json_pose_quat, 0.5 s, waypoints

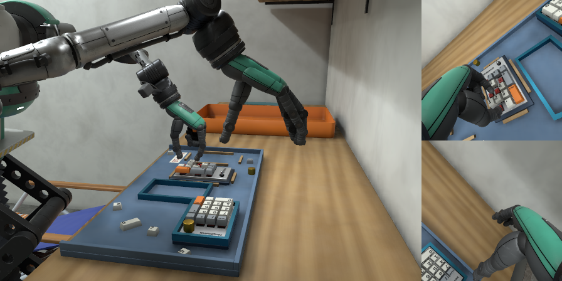R 606 -249 195, 0 0 -100, 100 0 0, 96, tips 15 -12 123, 21 106 124, 4 106 125, -13 107 122, -28 104 102. L 480 62 65, -7 2 -100, -97 22 8, 16, tips 15 -26 124, 15 -71 125, 6 -43 74, -10 -41 65, -21 -40 59. Base. Camera 498 -824 347, 4 96 -27, 100 -5 -1
{"right": {"position": [0.606, -0.249, 0.195], "rotation": [0.000, -0.707, -0.707, 0.000], "gripper": 0.096, "thumb": [0.015, -0.012, 0.123], "index": [0.021, 0.106, 0.124], "middle": [0.004, 0.106, 0.125], "ring": [-0.013, 0.107, 0.122], "little": [-0.028, 0.104, 0.102]}, "left": {"position": [0.480, 0.062, 0.065], "rotation": [0.023, 0.624, -0.780, -0.029], "gripper": 0.016, "thumb": [0.015, -0.026, 0.124], "index": [0.015, -0.071, 0.125], "middle": [0.006, -0.043, 0.074], "ring": [-0.010, -0.041, 0.065], "little": [-0.021, -0.040, 0.059]}, "base": [0.000, 0.000, 0.000]}

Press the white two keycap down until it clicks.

{"left": {"position": [0.467, 0.066, 0.053], "rotation": [0.039, 0.623, -0.780, -0.047], "gripper": 0.015, "thumb": [0.015, -0.025, 0.124], "index": [0.015, -0.068, 0.125], "ring": [-0.010, -0.040, 0.066], "little": [-0.021, -0.039, 0.060]}}
